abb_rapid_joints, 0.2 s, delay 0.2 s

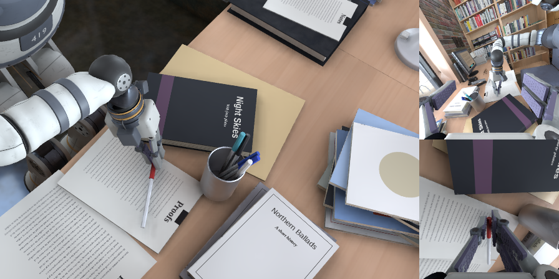R joints 132 29 78 115 81 74 -30, 440 -56 47, 31 8 -95, 83 46 31, 9. L joints 154 85 61 109 -3 -60 78, 384 200 278, 12 -99 -7, -93 -9 -35, 120. Torso joints 343. Camera 725 -399 879, -23 46 -86, 81 57 9
T_ROB_R: MoveAbsJ [131.6,28.6,77.8,115.3,81.3,74.4,-29.6], vmax, fine, tool0;
T_ROB_R: g_MoveTo 9.1;
T_ROB_L: MoveAbsJ [153.5,85.4,60.8,109.4,-3.0,-60.3,78.2], vmax, fine, tool0;
T_ROB_L: g_MoveTo 120.0;
Set_torso [343.3];

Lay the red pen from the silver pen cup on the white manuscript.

T_ROB_R: MoveAbsJ [129.7,28.7,75.9,116.0,78.3,72.8,-28.1], vmax, fine, tool0;
T_ROB_R: g_MoveTo 0.0;
